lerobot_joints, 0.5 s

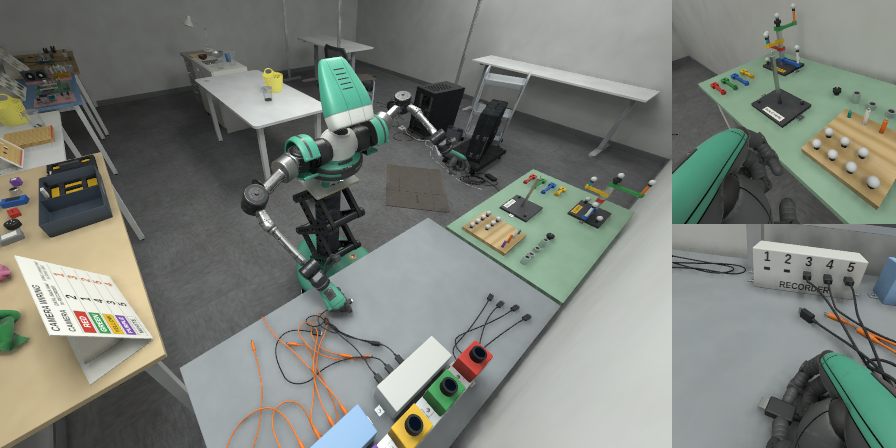R joints 89 71 -109 87 106 -16 22, 577 -348 777, 9 49 -87, 98 -19 -1, 6, tips 18 31 107, 18 60 108, 6 44 64, -9 40 57, -21 40 52. L joints 60 116 -55 131 -121 55 -69, 440 471 990, 44 -20 -87, -42 -91 0, 14, tips 17 -27 107, 17 -68 108, 6 -43 74, -10 -40 66, -21 -39 59. Torso joints 214. Base. Camera 1010 -765 1748, -58 46 -68, 61 79 2
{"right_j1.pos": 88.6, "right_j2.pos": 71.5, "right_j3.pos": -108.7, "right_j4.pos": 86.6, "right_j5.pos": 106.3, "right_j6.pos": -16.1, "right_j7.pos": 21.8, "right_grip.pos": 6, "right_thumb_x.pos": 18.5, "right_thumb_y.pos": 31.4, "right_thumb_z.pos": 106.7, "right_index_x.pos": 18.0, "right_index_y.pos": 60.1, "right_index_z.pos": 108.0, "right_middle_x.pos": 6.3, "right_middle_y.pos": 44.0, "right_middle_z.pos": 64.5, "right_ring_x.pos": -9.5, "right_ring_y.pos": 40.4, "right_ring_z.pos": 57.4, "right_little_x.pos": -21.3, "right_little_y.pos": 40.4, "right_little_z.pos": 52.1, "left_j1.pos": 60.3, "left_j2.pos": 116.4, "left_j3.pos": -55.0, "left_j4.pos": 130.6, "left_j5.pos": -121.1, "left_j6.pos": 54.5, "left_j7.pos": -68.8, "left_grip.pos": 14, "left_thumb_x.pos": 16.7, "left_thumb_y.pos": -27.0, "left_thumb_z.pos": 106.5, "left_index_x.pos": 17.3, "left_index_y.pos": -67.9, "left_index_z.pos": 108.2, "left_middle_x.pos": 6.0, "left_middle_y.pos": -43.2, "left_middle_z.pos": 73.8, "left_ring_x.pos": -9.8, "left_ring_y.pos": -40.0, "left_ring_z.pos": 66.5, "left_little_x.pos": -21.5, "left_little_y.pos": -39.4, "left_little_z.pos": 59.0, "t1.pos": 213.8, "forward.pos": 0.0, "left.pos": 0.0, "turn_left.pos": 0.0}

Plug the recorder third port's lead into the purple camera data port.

{"right_j1.pos": 91.1, "right_j2.pos": 73.1, "right_j3.pos": -108.6, "right_j4.pos": 88.7, "right_j5.pos": 103.3, "right_j6.pos": -18.8, "right_j7.pos": 25.1, "right_grip.pos": 0, "right_thumb_x.pos": 19.4, "right_thumb_y.pos": 46.1, "right_thumb_z.pos": 99.3, "right_index_x.pos": 21.0, "right_index_y.pos": 45.6, "right_index_z.pos": 100.6, "right_middle_x.pos": 6.3, "right_middle_y.pos": 44.4, "right_middle_z.pos": 63.7, "right_ring_x.pos": -10.4, "right_ring_y.pos": 42.6, "right_ring_z.pos": 56.0, "right_little_x.pos": -21.4, "right_little_y.pos": 41.8, "right_little_z.pos": 51.5, "left_j1.pos": 60.4, "left_j2.pos": 116.6, "left_j3.pos": -55.0, "left_j4.pos": 130.7, "left_j5.pos": -121.0, "left_j6.pos": 54.4, "left_j7.pos": -68.8, "left_grip.pos": 14, "left_thumb_x.pos": 16.8, "left_thumb_y.pos": -27.1, "left_thumb_z.pos": 106.5, "left_index_x.pos": 17.1, "left_index_y.pos": -68.1, "left_index_z.pos": 108.2, "left_middle_x.pos": 6.0, "left_middle_y.pos": -43.2, "left_middle_z.pos": 74.0, "left_ring_x.pos": -9.8, "left_ring_y.pos": -39.9, "left_ring_z.pos": 66.4, "left_little_x.pos": -21.5, "left_little_y.pos": -39.4, "left_little_z.pos": 58.8, "t1.pos": 213.7, "forward.pos": 0.0, "left.pos": 0.0, "turn_left.pos": 0.0}
